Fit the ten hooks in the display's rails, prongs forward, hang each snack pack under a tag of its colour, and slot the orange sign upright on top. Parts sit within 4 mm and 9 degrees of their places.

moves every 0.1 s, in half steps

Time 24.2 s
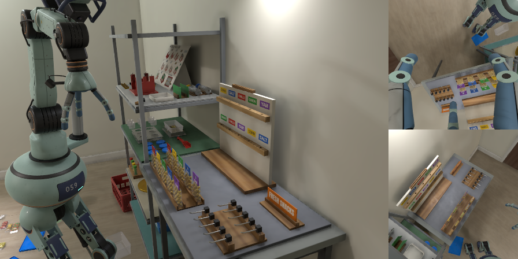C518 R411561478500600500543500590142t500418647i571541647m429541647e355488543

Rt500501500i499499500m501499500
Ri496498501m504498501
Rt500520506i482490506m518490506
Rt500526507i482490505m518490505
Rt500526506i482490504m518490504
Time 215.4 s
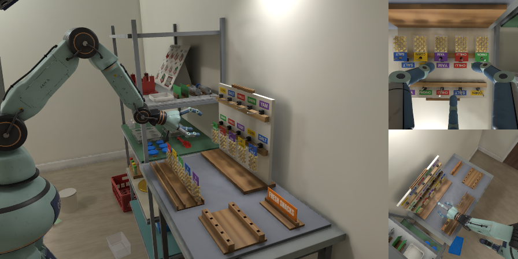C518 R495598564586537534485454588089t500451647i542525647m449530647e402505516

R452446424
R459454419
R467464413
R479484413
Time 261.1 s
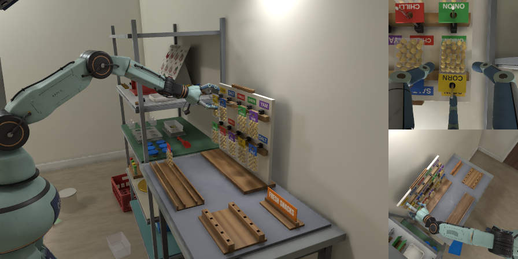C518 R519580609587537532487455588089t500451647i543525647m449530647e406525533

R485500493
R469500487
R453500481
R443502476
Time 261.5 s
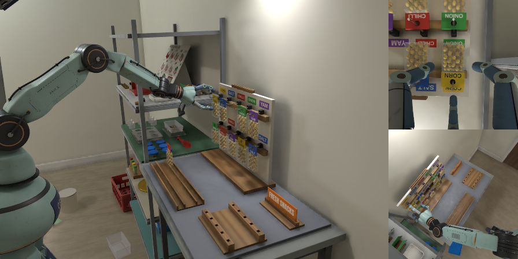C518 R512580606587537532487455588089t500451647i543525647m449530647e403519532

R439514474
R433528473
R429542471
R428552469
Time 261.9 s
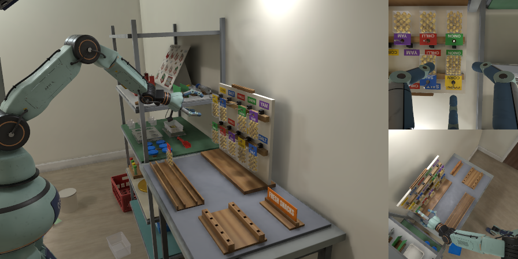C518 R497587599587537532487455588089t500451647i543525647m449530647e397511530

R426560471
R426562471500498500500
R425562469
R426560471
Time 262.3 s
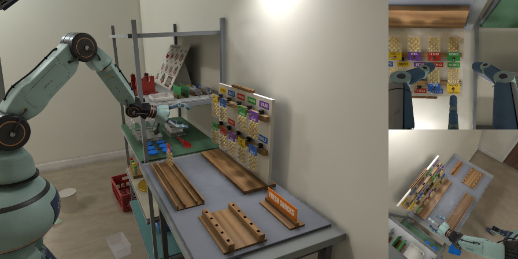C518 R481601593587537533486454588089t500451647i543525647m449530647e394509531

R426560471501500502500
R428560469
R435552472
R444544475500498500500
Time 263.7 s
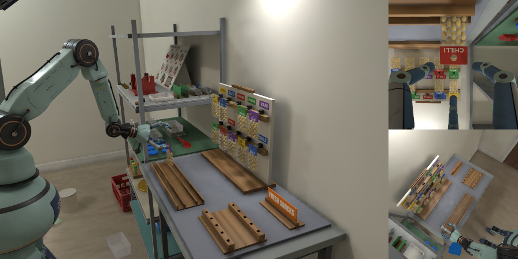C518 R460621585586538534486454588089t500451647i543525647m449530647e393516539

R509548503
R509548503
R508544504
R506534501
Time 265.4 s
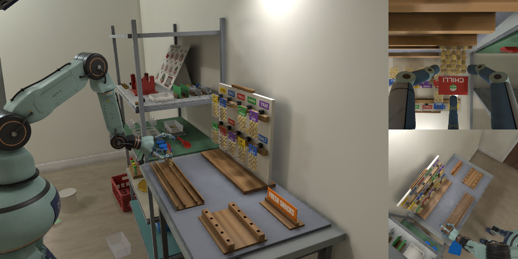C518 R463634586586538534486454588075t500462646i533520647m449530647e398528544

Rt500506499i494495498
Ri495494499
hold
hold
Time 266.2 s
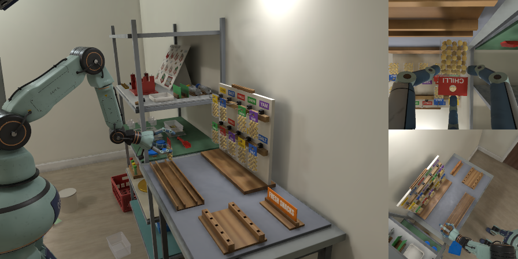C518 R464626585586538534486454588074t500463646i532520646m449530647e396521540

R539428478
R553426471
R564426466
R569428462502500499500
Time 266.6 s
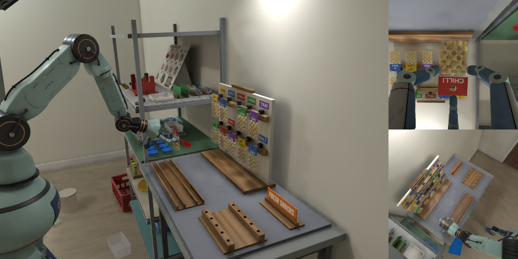C518 R475610579586538534486454588074t500463646i532520646m449530647e396509529

R570434461
R573436462500498500500
R576436462
R579438463
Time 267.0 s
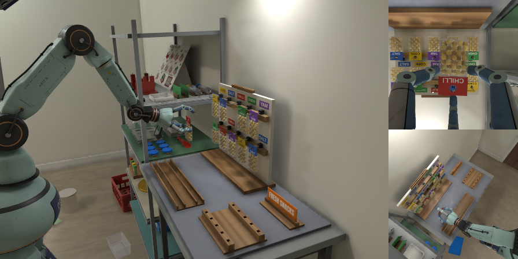C518 R490596571586538535485454587074t500463646i532520646m449530647e398502517

R580442464
R583444465
R583448469
R585450475
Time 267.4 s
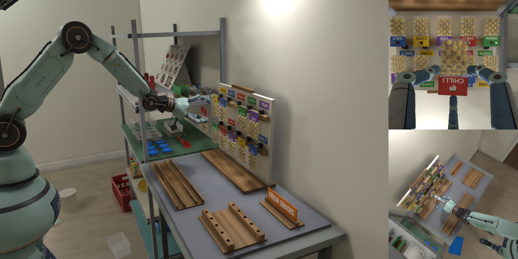C518 R508584563586538535485454587074t500463646i532520646m449530647e401501510

R581462488
R572474499
R559486508
R544496511
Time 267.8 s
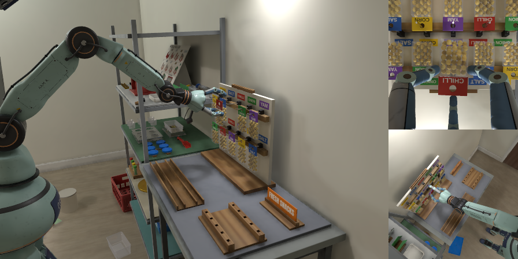C518 R524578562586538535485454587074t500463646i532520646m449530647e406506509

R523498509
hold
hold
hold
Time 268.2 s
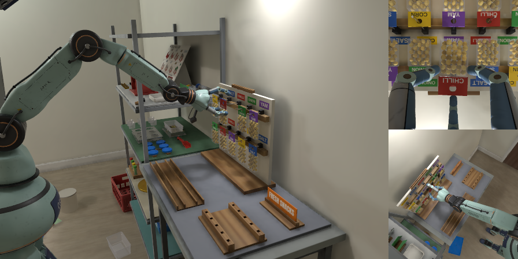C518 R527577563586538534485454587074t500463646i532520646m449530647e408508509

R508504504499500498500
R516508509498500497500
R518510509496500498500
R517508508
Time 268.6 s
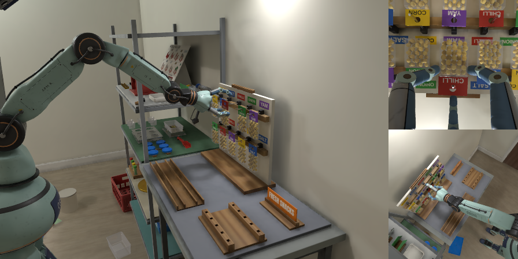C518 R530578565586537534485455588074t500463646i532520646m449530647e410510510

R517510508
R517508508
R517506508
R519504506
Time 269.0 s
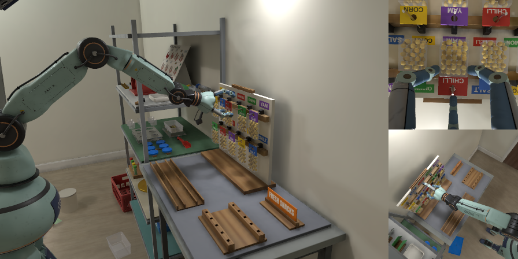C518 R533580566586537534485456588074t500463646i532520646m449530647e413514512

R519504506
R515508507
R508506504
hold
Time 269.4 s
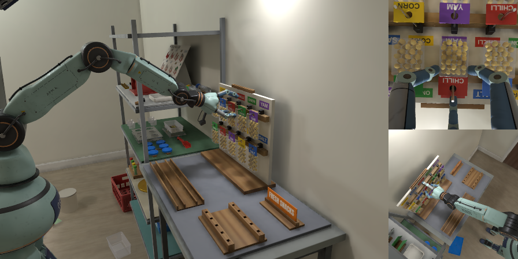C518 R537581568586537534485456588074t500463646i532520646m449530647e415517512

hold
Rt500488500i510506500
Rt500479499i514508500
Rt500478499i515509500
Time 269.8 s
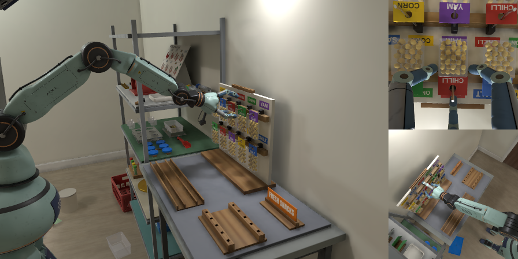C518 R537581568586537534485456588085t500453647i538524647m449530647e415517512

Rt500492499i508504499
Rt500504501i500499500
Rt500509501i497497500
hold
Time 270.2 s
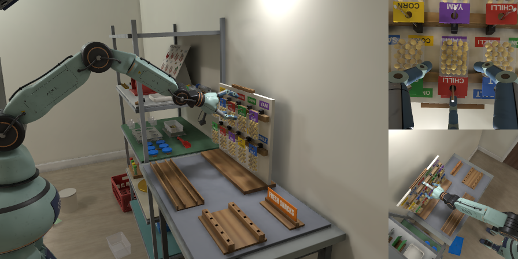C518 R537581568586537534485456588093t500448647i544526646m449530647e415517512

Ri498498500
hold
hold
hold
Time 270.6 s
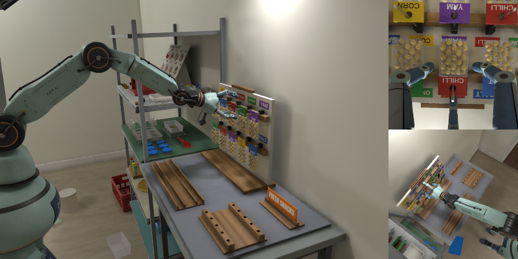C518 R537581568586537534485456588089t500451647i543525646m449530647e415517512

hold
R481500494
R461500483
R449496475
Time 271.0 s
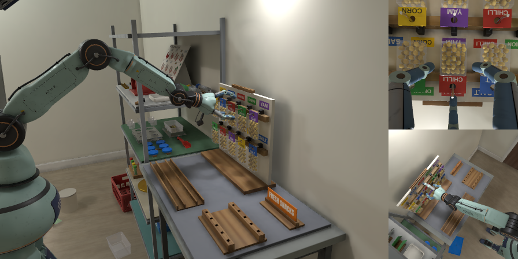C518 R533581566586537534484456588089t500451647i543525646m449530647e412514512

R446496464499500503500
R453496450498500504500
R465496435496502508500
R477498417492506513500
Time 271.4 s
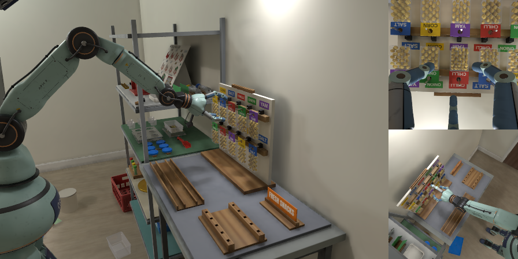C518 R522581556586540533486457589089t500451647i543525646m449530647e406504506

R485502404488508518500
R491510399485510525500
R494516400485508527500
R496520406487506531500
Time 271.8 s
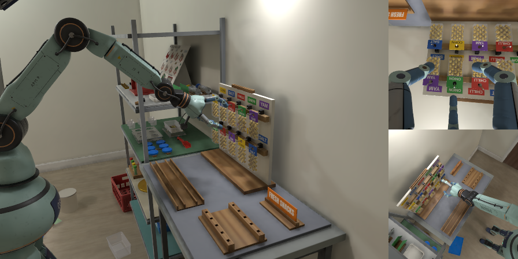C518 R520583534579556523498464593089t500451647i543525646m449530647e403498498

R497526405488502532500
R496532403491498536500
R495536404495496535500
R491540402495494532500
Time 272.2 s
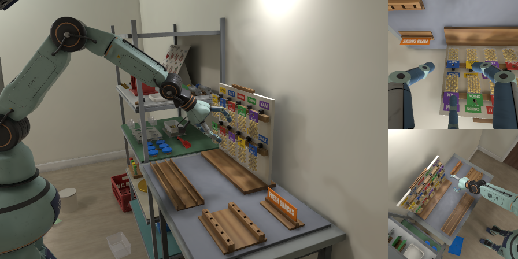C518 R518590514563576519506471596089t500451647i543525646m449530647e405499490

R490542405494494533500
R488544409492498535500
R488548409489500534500
R486550410488500532500
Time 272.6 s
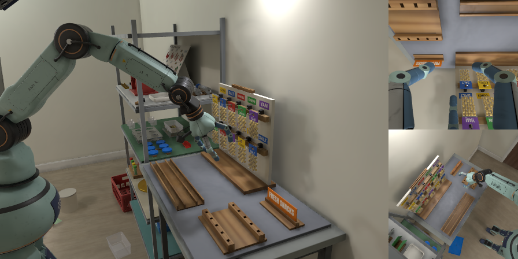C518 R515600493541590516510478597089t500451647i543525646m449530647e412505482

R485550411488500532500
R484550414489500530500
R483552412489500527500
R482552410490502524500
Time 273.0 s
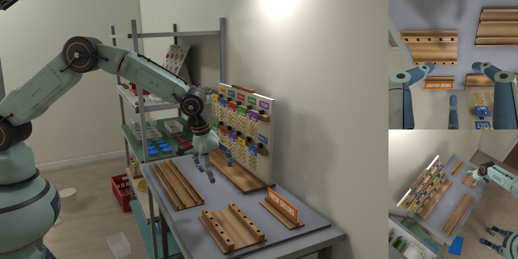C518 R511611474520598509513488598089t500451647i543525646m449530647e420514475

R482550413492502520500
R482544420495500513500
R483536429496500508500
R486528441496500505500
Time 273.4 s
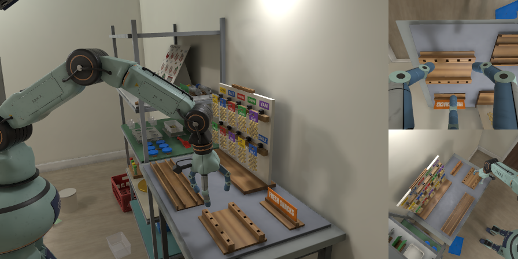C518 R507621456509599504515494599089t500451647i543525646m449530647e424521467

R489520456
R494510477
R499502491
hold
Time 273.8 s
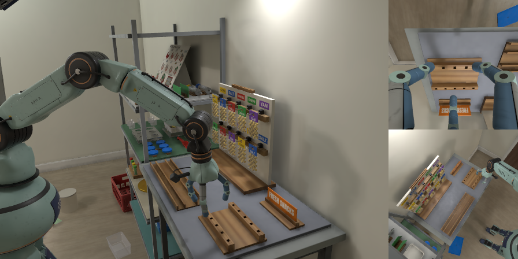C518 R505623450508600504515495599089t500451647i543525646m449530647e424523464

hold
B501500500
B507500500
B517500500
B530500500
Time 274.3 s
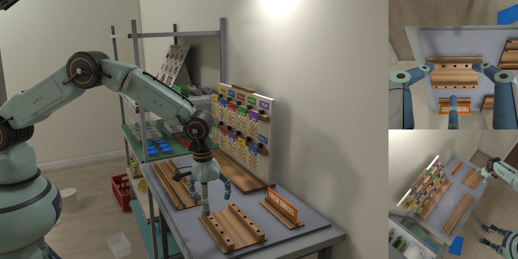C518 R507623451509600504515495599089t500451647i543525646m449530647e427523465

B542499500
B551499500
B558499500
B563500500
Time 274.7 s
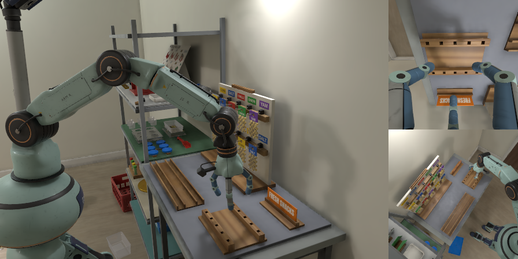C518 R527623459508600504515495599089t500451647i543525646m449530647e447523473

B565500500
B565499500
B561499500
B555499500
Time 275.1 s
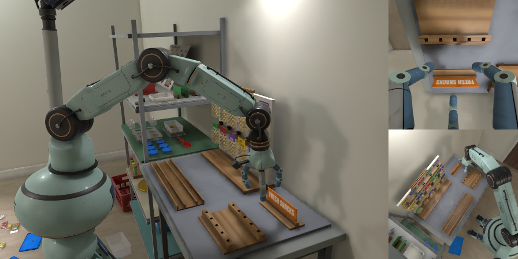C518 R554624469508600503515495599089t500451647i543525646m449530647e473523483

B548500500
B538500500
B527500500
B515499500
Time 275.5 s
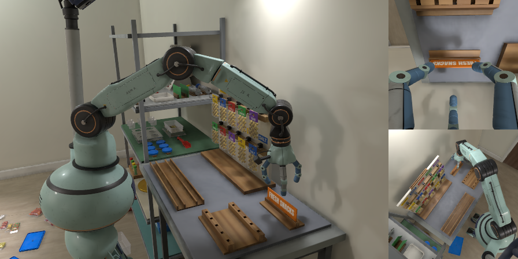C518 R570624476508600503515496599089t500451647i543525646m449530647e489523490

hold
hold
hold
hold
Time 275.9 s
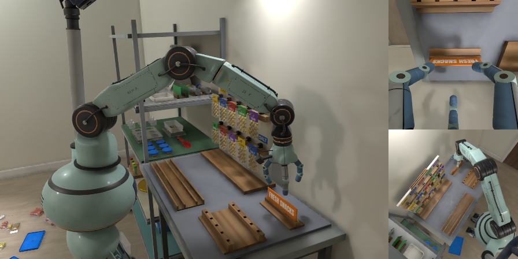C518 R570623476508600503515495599089t500451647i543525646m449530647e490523490

hold
hold
hold
R497518502t500504500i496498500m504497500
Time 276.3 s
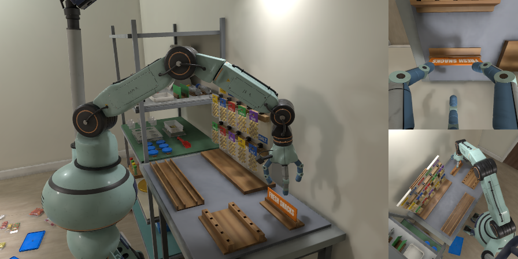C518 R571623476508600503515495599089t500451647i543525646m449530647e490523490

R495538503t500512500i490494500m510494500
R493552505i490494500m510494500
R493556505t500512500i490494500m510494500
R495556503t500512500i490494500m510494500
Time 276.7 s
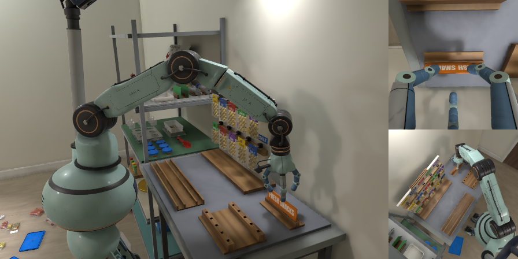C518 R570633477508600503515495599066t500463647i533519647m459524647e492527490

R497556502t500512500i490494500m510494500
R500546500t500512500i490494500m510494500
R500534500t500506500i496498500m511494500
R500518500t500504500i495497500m511494500
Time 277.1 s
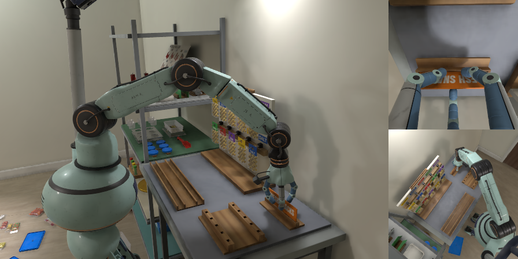C518 R570643477508600504515495599039t500477647i522513647m471517647e495532490

Rm511494500
Rt500504499i496498499m502499499
R499500498t500508497i490494496m507496497
Rt500499500i499500500m503498500
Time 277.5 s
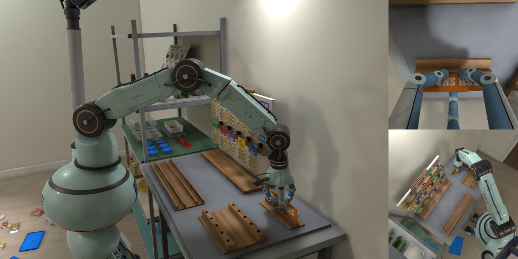C518 R569644477508600503515495599026t500482646i517510646m479512646e495533490

R500500500t500497501
Rt500502501i499500502m502499501
Rt500504501m503498501
Rt500505500i496497500m504498500
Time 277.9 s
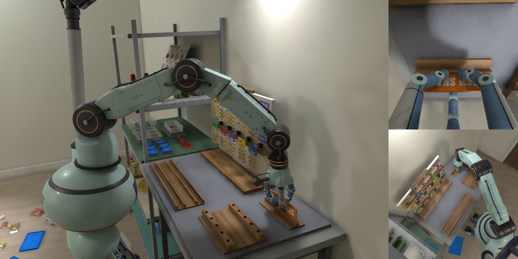C518 R569644477508600503515495599021t500483647i515509647m483510647e495533490

Rt500505500i496497500m504497500
Rt500505500i496497500m505497500
Rt500505500i496497500m504497500
Rt500505500i495497500m505497500
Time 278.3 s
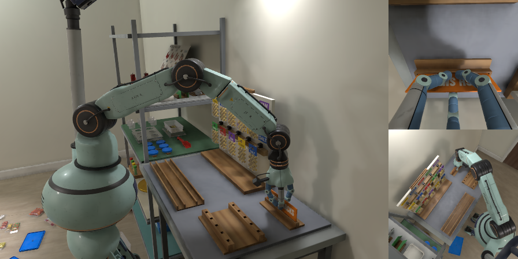C518 R569644477508600503515495599009t500489647i511506647m488507647e495533490

Rt500505500i495497500m505497500
Rt500505500i495497500m505497500
Rt500501499i498499499m503499499
Rt500506496i491496494m510494494
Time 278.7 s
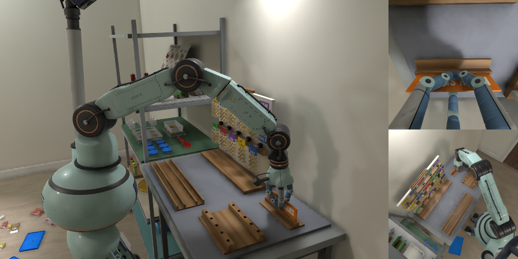C518 R569644477508600503515495599003t500492648i508504648m490506648e495532490

Rt500512492i485492489m516490488
Rt500515491i482490487m520488486
Ri483491488
Ri482491488
hold
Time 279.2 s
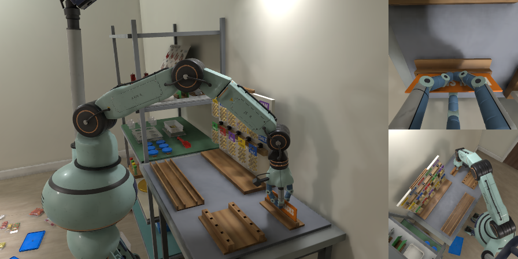C518 R569644477508600503515495599000t500493646i506503646m491505647e495533490

hold
R500478500
R498452501
R489432505
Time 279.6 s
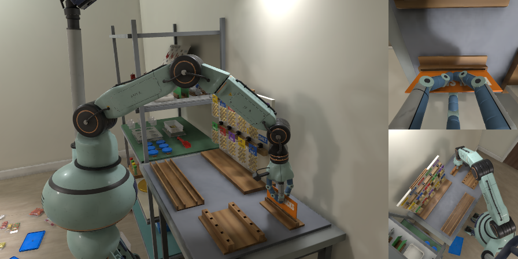C518 R569637477508600503515495599000t500493646i506503646m491505647e494529490

R480422509t500514492
R469412519
R459408526498498501500
R455408533
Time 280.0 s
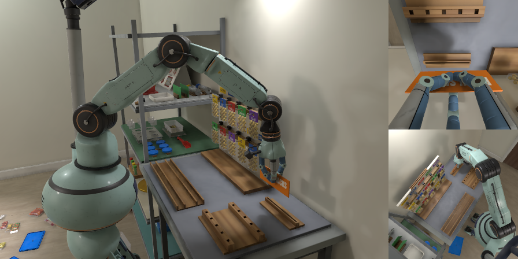C518 R562619481509600503514496599000t500493646i506503646m491505647e485514493

R454412539
R453414545501500502500m518489487
R454416546
R457416551
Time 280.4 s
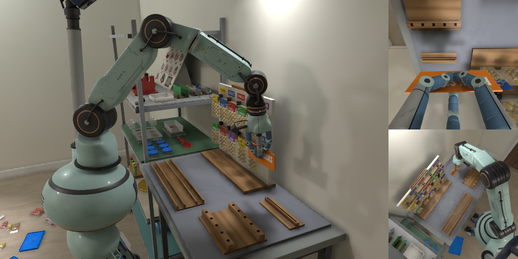C518 R551600491509600503514496599000t500493646i506503646m491505646e472499499

R460418554
R463420559
R467420562
R472422568
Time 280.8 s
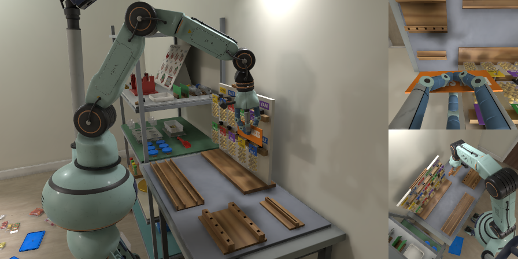C518 R543583504509600503514496599000t500493646i506503646m491505646e459489505

R477424572
R481428574
R484430576
R491434582
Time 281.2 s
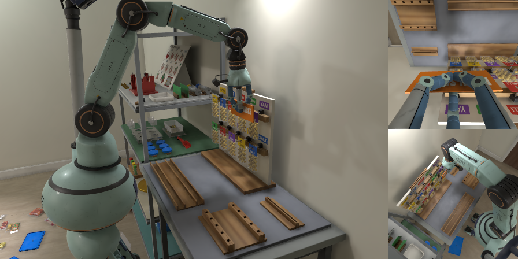C518 R539567520509600503514496599000t500493646i506503646m491505646e451485510

R495436584
R501440587501498502500
R506444590
R512452591
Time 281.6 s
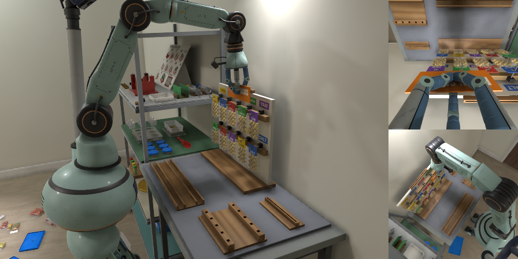C518 R540554540508600503514496599000t500493646i506503646m491505646e451486515

R519454594
R523462596
R524468595
R524478588
